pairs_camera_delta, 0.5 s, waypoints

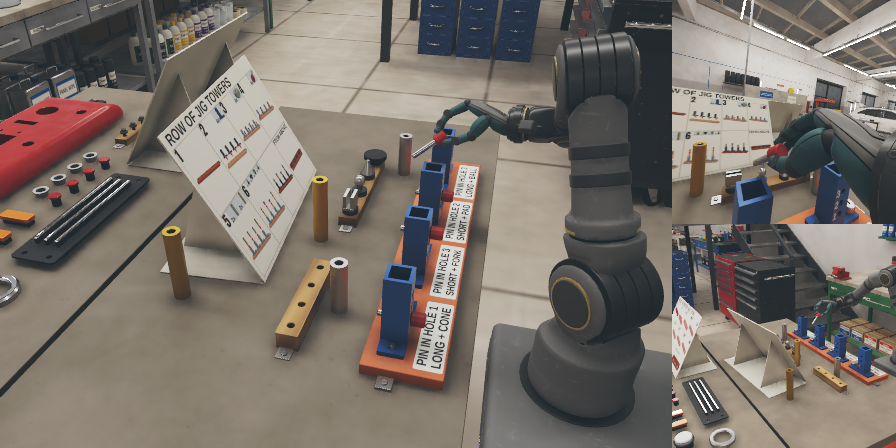R 196 -161 1077, -81 51 29, -39 -84 38, 14, tips 12 26 104, 18 52 105, 3 53 105. Base. Camera 1521, 0 -84 -54

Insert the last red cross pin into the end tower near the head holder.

position x=+108 y=-21 z=+90 rotation rx=-9.2 ry=-0.8 rz=+30.6 grip=-14 thumb thumb_x=+3 thumb_y=+18 thumb_z=-6 index index_x=-1 index_y=-12 index_z=-4 middle middle_x=+1 middle_y=-6 middle_z=-2 | base forward=+0 left=+0 turn_left=+0.0
